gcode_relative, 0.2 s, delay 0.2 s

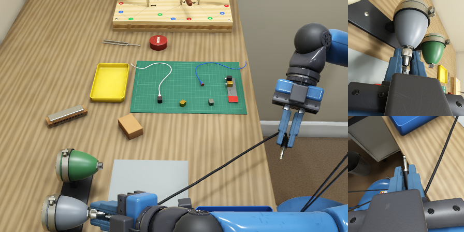R 333 -3 83, 30 70 -64, 92 -40 0, 11. L 709 151 71, 74 -50 -45, -3 -70 72, 18. Base. Camera 593 554 709, -3 -71 -70, -100 4 0

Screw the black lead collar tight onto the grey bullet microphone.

T1 G91 G1 X0.0 Y0.0 Z0.0 A0.0 B0.0 C0.0 S0.0
T2 G91 G1 X0.0 Y1.1 Z0.1 A21.8 B-1.2 C0.0 S12.3
